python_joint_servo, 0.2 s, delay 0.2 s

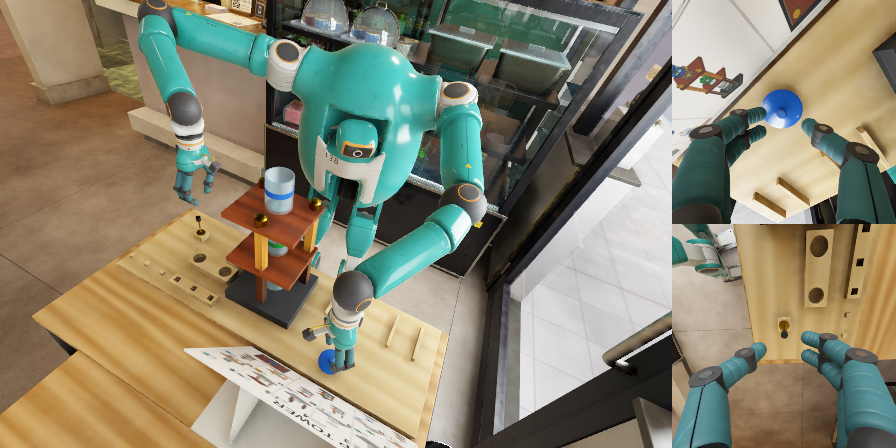R joints 74 98 -77 129 89 -69 60, 340 -354 194, 0 0 -100, 98 -19 0, 38, tips 0 -28 145, 12 27 147, -12 27 147. L joints 83 28 -78 54 -98 74 -104, 579 110 67, 0 0 -100, -83 -55 0, 39, tips 0 28 146, 12 -27 147, -12 -27 147. Torso joints 468. Base. Camera 923 95 751, -74 -9 -67, -25 96 15
right.servo_j([1.296, 1.716, -1.337, 2.243, 1.559, -1.203, 1.039])
right.gripper.move(0.038)
right.move_thumb(0.000, -0.028, 0.145)
right.move_index(0.012, 0.027, 0.147)
right.move_middle(-0.012, 0.027, 0.147)
left.servo_j([1.442, 0.495, -1.354, 0.936, -1.704, 1.295, -1.811])
left.gripper.move(0.039)
left.move_thumb(0.000, 0.028, 0.146)
left.move_index(0.012, -0.027, 0.147)
left.move_middle(-0.012, -0.027, 0.147)
torso.move(0.468)
base.move(0.000, 0.000, 0.000)

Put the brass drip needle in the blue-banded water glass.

right.servo_j([1.164, 1.682, -1.399, 2.187, 1.425, -1.064, 1.022])
right.move_thumb(0.000, -0.028, 0.146)
left.servo_j([1.442, 0.496, -1.355, 0.937, -1.704, 1.295, -1.810])
left.gripper.move(0.038)
left.move_thumb(0.000, 0.028, 0.145)
left.move_index(0.012, -0.028, 0.147)
left.move_middle(-0.012, -0.027, 0.146)
